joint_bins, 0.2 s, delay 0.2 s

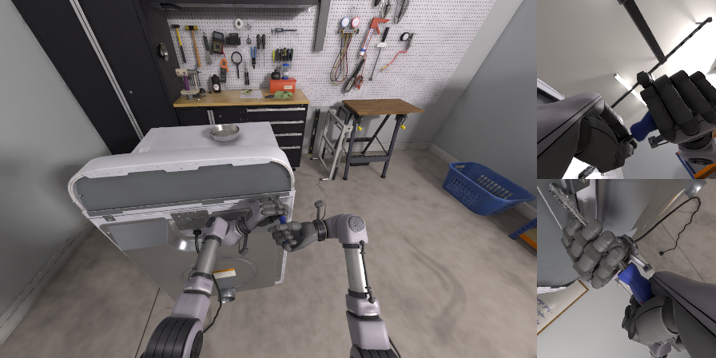R joints 37 1 84 98 -99 111, 546 -12 944, -26 75 61, 2 63 -78, 0, tips 20 64 106, 21 40 64, 5 37 65, -11 35 62, -26 33 54. L joints 46 -4 47 122 -77 -96, 638 -57 901, 18 -98 -3, 0 3 -100, 0, tips 14 -46 122, 21 -50 125, 5 -47 124, -11 -48 122, -30 -56 109. Torso joints 262. Base. Head 0 40. Camera 244 -2 1385, 76 0 -64, 0 -100 0

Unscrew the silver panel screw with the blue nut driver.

129 126 130 120 123 128 0 128 128 128 128 128 128 128 128 128 128 128 128 128 128 128 128 128 128 128 128 128 1 128 128 128 128 128 128 128 128 128 128 128 128 128 128 128 128 128 128 128 128 128
